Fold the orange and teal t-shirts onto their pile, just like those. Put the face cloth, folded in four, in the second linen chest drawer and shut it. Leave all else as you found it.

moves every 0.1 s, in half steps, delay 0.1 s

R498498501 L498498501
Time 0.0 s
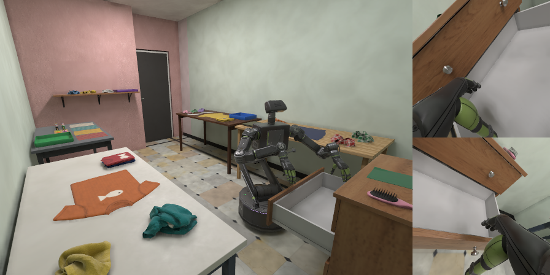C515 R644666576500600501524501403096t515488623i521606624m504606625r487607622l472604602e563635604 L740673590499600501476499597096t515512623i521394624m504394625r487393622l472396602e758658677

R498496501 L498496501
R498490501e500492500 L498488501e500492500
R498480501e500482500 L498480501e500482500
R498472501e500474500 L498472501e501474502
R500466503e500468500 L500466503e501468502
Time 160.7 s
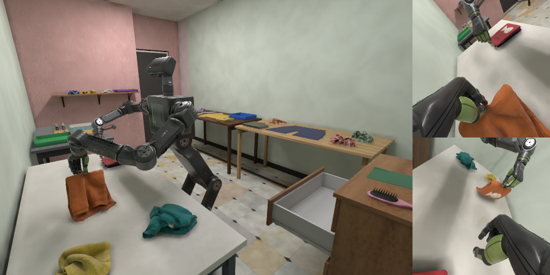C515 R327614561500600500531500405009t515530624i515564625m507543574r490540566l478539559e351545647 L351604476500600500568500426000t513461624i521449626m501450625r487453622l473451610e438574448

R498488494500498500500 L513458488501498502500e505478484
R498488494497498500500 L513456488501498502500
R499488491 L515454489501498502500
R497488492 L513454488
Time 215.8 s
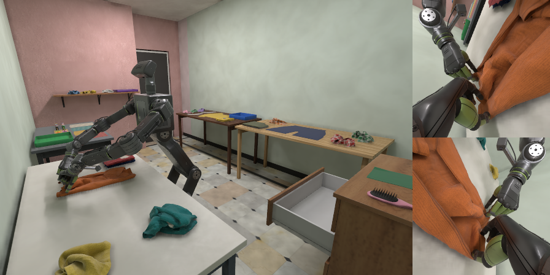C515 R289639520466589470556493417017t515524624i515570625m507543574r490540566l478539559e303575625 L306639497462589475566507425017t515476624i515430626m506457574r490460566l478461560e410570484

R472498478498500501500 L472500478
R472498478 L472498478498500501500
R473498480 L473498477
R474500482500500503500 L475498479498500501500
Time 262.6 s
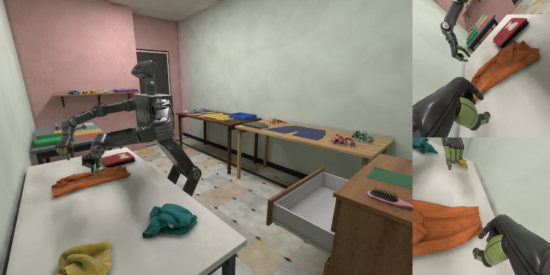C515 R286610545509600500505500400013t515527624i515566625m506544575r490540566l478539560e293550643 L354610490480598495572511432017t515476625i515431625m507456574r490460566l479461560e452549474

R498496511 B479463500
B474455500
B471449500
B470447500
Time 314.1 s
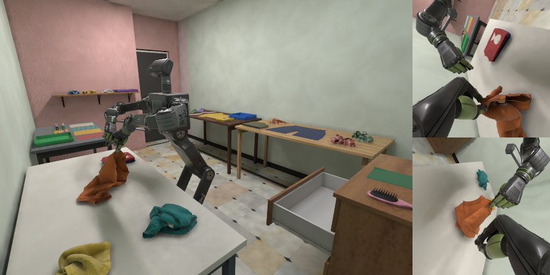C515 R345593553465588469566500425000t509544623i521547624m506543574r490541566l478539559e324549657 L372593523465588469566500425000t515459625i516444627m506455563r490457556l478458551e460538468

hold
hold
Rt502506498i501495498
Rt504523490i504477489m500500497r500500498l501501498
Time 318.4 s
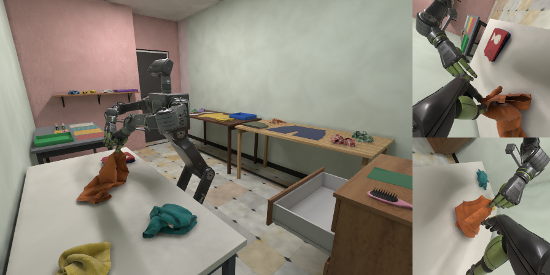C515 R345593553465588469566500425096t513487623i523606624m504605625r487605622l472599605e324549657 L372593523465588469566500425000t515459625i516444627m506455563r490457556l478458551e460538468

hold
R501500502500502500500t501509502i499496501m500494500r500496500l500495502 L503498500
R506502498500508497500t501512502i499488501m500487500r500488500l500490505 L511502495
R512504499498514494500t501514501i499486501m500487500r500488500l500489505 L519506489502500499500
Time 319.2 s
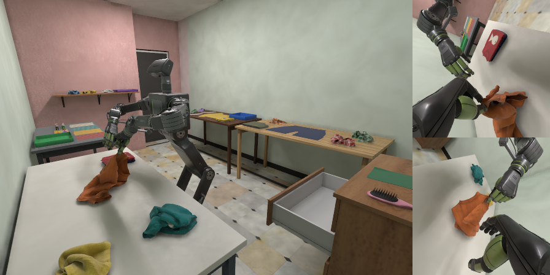C515 R348594553466590473555496417067t515506625i521588626m504588625r487590622l473583609e324552656 L377595519466589471565500424000t515459625i516444627m506455563r490457556l478458551e467538468

R520510497497526490500t500510500i500488500m500489500r500488500l500496500 L539518479502502496500
R522510496499528488500t500508500i500495500m500495500r500495500l500496500 L541520478502500496500
R522508496499530488500t500503500i500496500m500496500r500495500l500497500 L541522475503500498500
R522508496497530490500t500499500i500499500m500500501 L543524474505502496500
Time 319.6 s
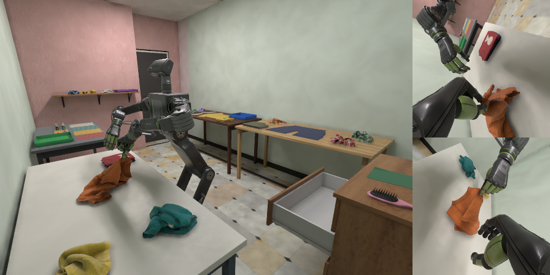C515 R352597552468592479537492407040t515519625i521574626m504574625r487575622l472576609e325558653 L385599515467590473565500424000t515459625i516444627m506455563r490457556l478458551e478539469

R523512498498532487500t501505499i500495499m500498500 L544526473504502495500
R523512498498532487500t500502500i500499500 L547528473504502495500
R522510496498532487500t500507499i500497499m500498499 L549528472503502498500
R522510496498534487500t500499500i500501500 L550530471502502496500
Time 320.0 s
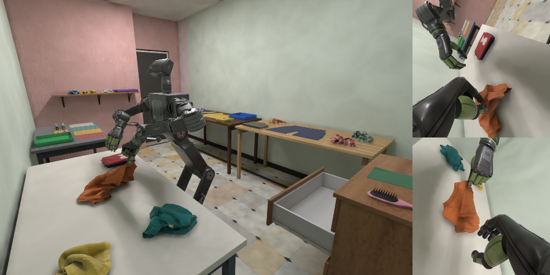C515 R357599551473595485513488402035t515522624i521571625m504573625r487573622l472575609e326565647 L395605508469592476564501423000t515459625i516444627m506455563r490457556l478458551e490539472

R525510497498534487500 L550532471502502496500
R523512498496532488500 L549532472502502496500
R523512498499532488500m500501500 L548534470502502496500
R522512499499532488500e516530461 L549534472502502496500
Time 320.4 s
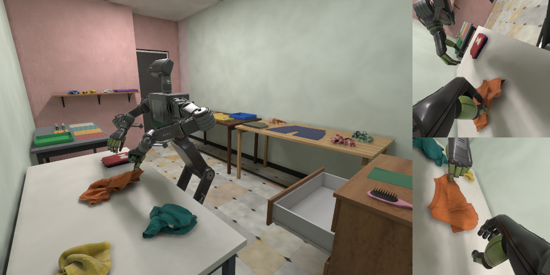C515 R361601550478597489490486401034t515522624i521572625m504572625r487573622l472575609e329574640 L404611502471593478563501422000t515459625i516444627m506455563r490457556l478458551e501539476

R520510497497530490500 L546534471500502497500
R519510499497528490500 L546536471500502497500
R519510499499528488500 L546534474500502497500
R517508500499526488500 L542532477500502497500
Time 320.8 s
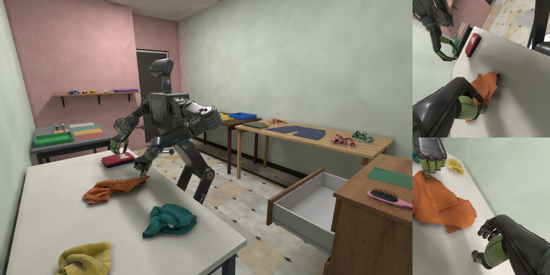C515 R367605549485599492464487408036t515521624i521572625m504573625r487573622l472575609e333580632 L416621495473594480562501422000t515459625i516444627m506455563r490457556l478458551e507539480

R517508500499524491500 L541530478500502497500
R514508499499522491500 L536528478500502497500
R513506501499520491500 L533528481
R513506501500518493500 L530524483500502497500
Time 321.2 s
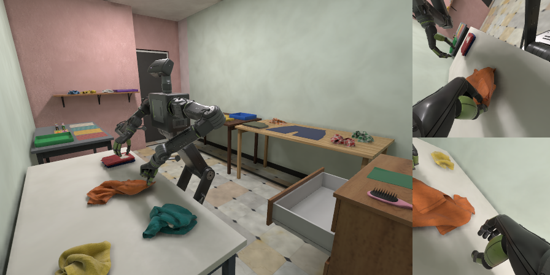C515 R370606549491599493448490415036t515521624i521572625m504573625r487573622l472575609e338586627 L424627490474595481561500421000t515459625i516444627m506455563r490457556l478458551e511538482

R508502501499512496500 L520514490
hold
hold
hold
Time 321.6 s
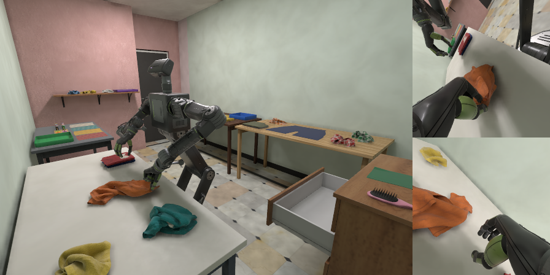C515 R372608548495600494438492422036t515521624i521572625m504573625r487573622l472575609e341589624 L429632487476595481561500420000t515459625i516444627m506455563r490457556l478458551e511538483

hold
hold
R500500503
hold
hold
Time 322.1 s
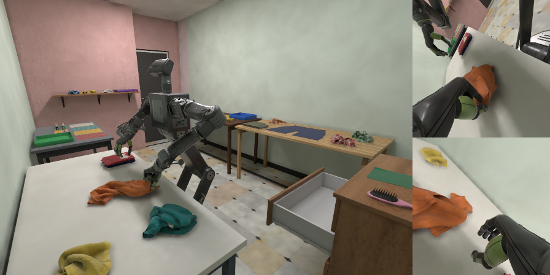C515 R372608549495600494439492421036t515521624i521572625m504573625r487573622l472575609e341589625 L429631487476595481561500420000t515459625i516444627m506455563r490457556l478458551e511538483

hold
R516516491498506501500t500503500i500499500r500497500l500497500
R532534476497514502500t501514497i500494499m500497499
R542546467498518504500t500505499i500498500m500499500e543530451 L500498503
R543550464498518504500t501515496i500492498m500495499e548528450
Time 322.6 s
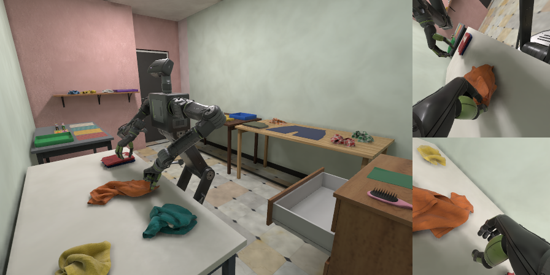C515 R375611546494600493435491425030t515526624i521570625m504572625r487571622l472573609e344592621 L429631487476595481561500420000t515459625i516444627m506455563r490457556l478458551e511538483

R543554464495520504500t500498501i500500501m500501501e554530455
R540556466495522504500t500507499i500496500m500498500e558530460
R535554470495522504500t499490503i500504501m500500501e557526466
R529552472497520502500e553522471
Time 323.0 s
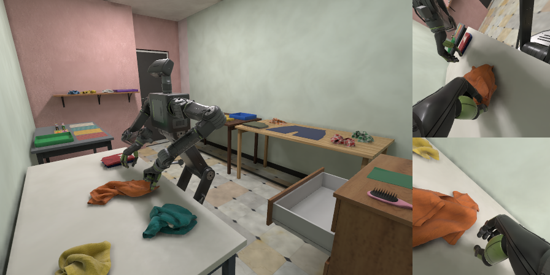C515 R384623538490599492425487435020t516533622i521566625m504570625r487570622l472572609e356598611 L429631487476595481561500420000t515459625i516444627m506455563r490457556l478458551e511539482

R524550475498518501500e549516476
R519544481500518500500e542512479
R515536487500514500500
R510530490500510500500
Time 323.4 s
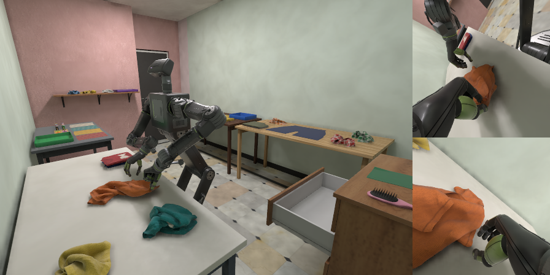C515 R390634532488599493416486447029t515525625i521569625m504569625r487570622l472572609e366602606 L429631487476595481561500420000t515459625i516444627m506455563r490457556l478458551e511538482

R505516496497506500500
hold
R500498503500500500500
hold
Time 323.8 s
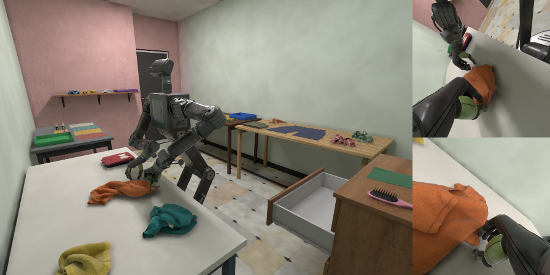C515 R391639530488599493414486452029t515525625i521569625m504569625r487570622l472572609e369603605 L429631487476595481561500420000t515459625i516444627m506455563r490457556l478458551e511538482

R500498500
R498506497
R495516494
R495522494
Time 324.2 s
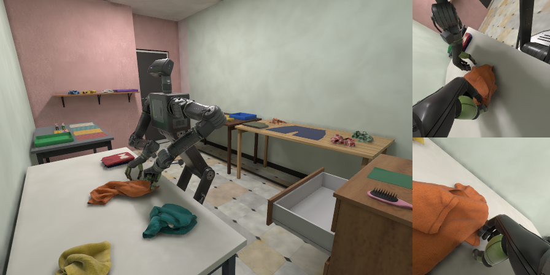C515 R391639530487599493414486451029t515525625i521569625m504569625r487570622l472572609e370603605 L429631487476595481561500420000t515459625i516444627m506455563r490457556l478458551e511538482

R495520494
R494516499
R494512502
R494508502t504499500
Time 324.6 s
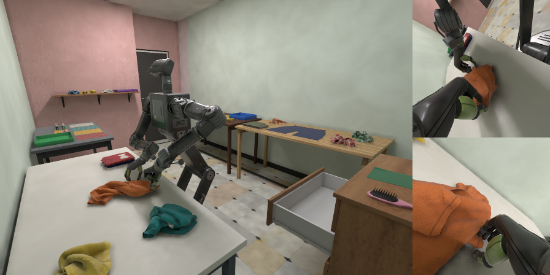C515 R391641528488599493414486451030t512525624i521569625m504569625r487570622l472572609e370603605 L429631487476595481561500420000t515459625i516444627m506455563r490457556l478458551e511538482

R494506502t505499500
Rt505500500
R497504502
Rt505501500
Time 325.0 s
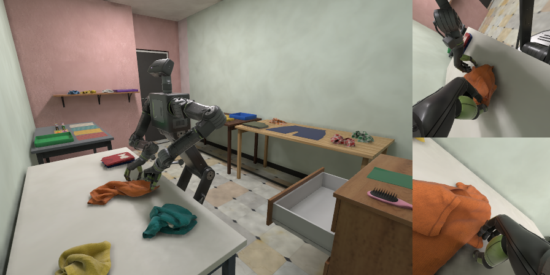C515 R390641528488599493414486451031t514524624i521569625m504569625r487570622l472572609e370603605 L429631487476595481561500420000t515459625i516444627m506455563r490457556l478458551e511538482

Rt504501501
Rt504501501
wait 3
Rt500505500i500496500m500495500r500495500l500495500
Rt499505500
R498504504t499505500i500496500m500495500r500495500l500495500
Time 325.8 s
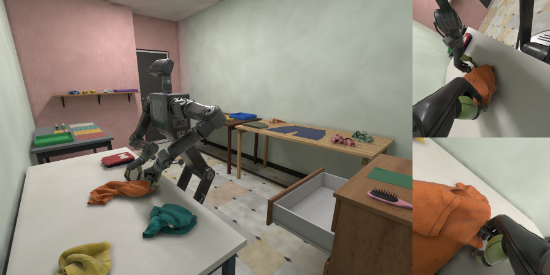C515 R390641528488599493414486451028t516526625i521568625m504568625r487569622l472571609e370603605 L429631487476595481561500420000t515459625i516444627m506455563r490457556l478458551e511538482

Rt499505500i500496500m500495500r500495500l500494500
Rt499505500i500496500m500495500r500495500l500494500
Rt499505500i500496500m500495500r500494500l500494500
Rt499505500i500496500m500495500r500494500l500494500
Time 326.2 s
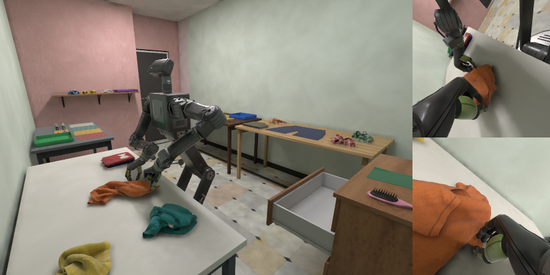C515 R390641528488599493414486451014t516533625i521562625m504561625r487561622l472562609e370603605 L429631487476595481561500420000t515459625i516444627m506455563r490457556l478458551e511538482

Rt500505500i500496500m500495500r500494500l500494500
R498504504t500505500i500495500m500495500r500494500l501494500
Rt500505500i500495500m500495500r500494500l501494500
R498504504t500505500i500495500m500495500r500494500l500494500
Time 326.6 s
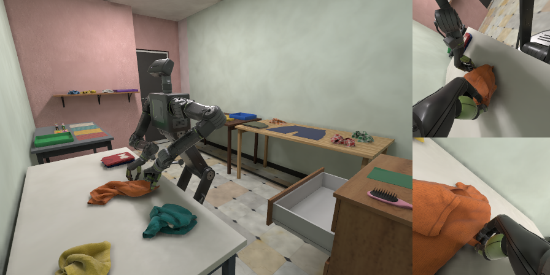C515 R390642528488599493414486451002t515538625i521557625m504555626r487553622l472555610e370603605 L429631487476595481561500420000t515459625i516444627m506455563r490457556l478458551e511538482

Rt500506500i500495500m500494500r500495500l500495500
Rt500506500i500494500m500494500
R497506502t500507499i500493499m500495499
Rt500505498i500496498m500497498
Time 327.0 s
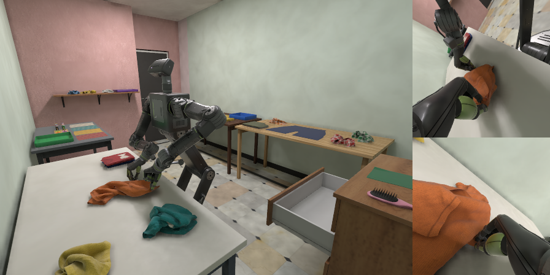C515 R390641528488599493414486452000t515541626i521554626m504551627r487548622l472549610e370603605 L429631487476595481561500420000t515459625i516444627m506455563r490457556l478458551e511538482

R498506504t502522492i499487495m501492496
R498504504t504536484i498481492m501489494
Rt506546476i497477489m502486493
Ri497478489
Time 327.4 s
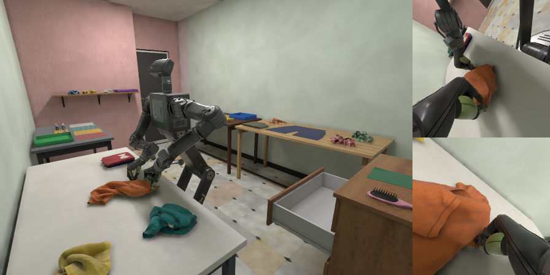C515 R390642528488599493414486451000t514543625i521550625m502548626r487547622l472549610e370603605 L429631487476595481561500420000t515459625i516444627m506455563r490457556l478458551e511538482

R498504504
hold
hold
R500504503
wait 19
R491498514498498501500 L494492502
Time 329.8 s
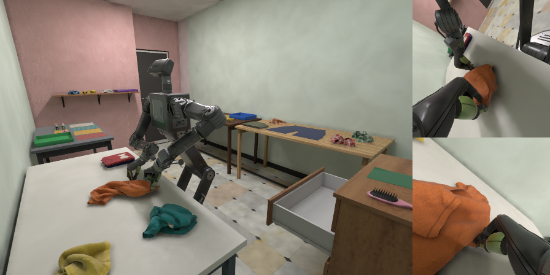C515 R390642528487599493414486452000t514544625i522550625m502548626r487547622l472549610e370603605 L429631487476595481561500420000t515459625i516444627m506455563r490457556l478458551e511538482

R482490526497494502500 L490486503
R475482530497492502500 L486482505500500503500
R474476532498492504500 L486482505
R471472531496490505500 L484478505
